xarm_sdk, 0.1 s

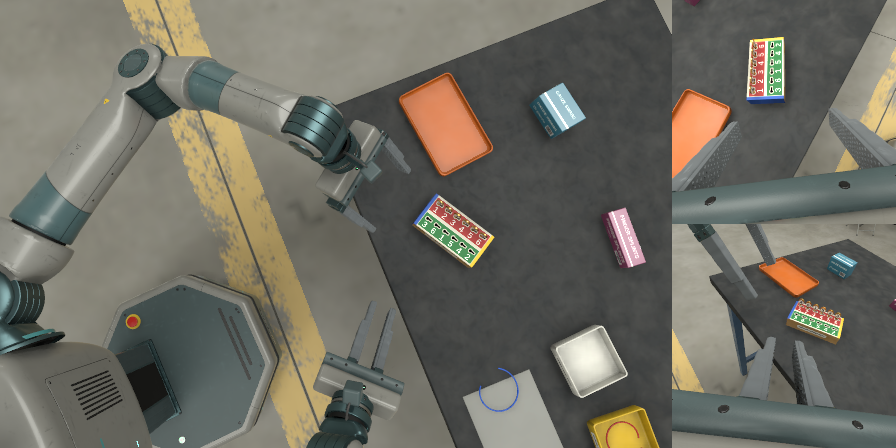R 613 -42 177, 59 54 -59, 69 -73 2, 23. L 716 144 142, 33 -43 -84, -83 -56 -4, 117. Camera 569 43 1038, 5 10 -99, 91 -42 0
right.set_servo_cartesian([613.0, -41.6, 176.9, 177.6, -53.6, 45.4])
right.set_gripper_position(155)
left.set_servo_cartesian([715.8, 144.5, 141.7, -177.2, -32.5, -57.6])
left.set_gripper_position(777)

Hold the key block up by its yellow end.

right.set_servo_cartesian([626.5, -23.1, 158.0, 179.0, -54.0, 43.8])
left.set_servo_cartesian([759.1, 97.7, 131.7, -177.5, -29.6, -59.5])
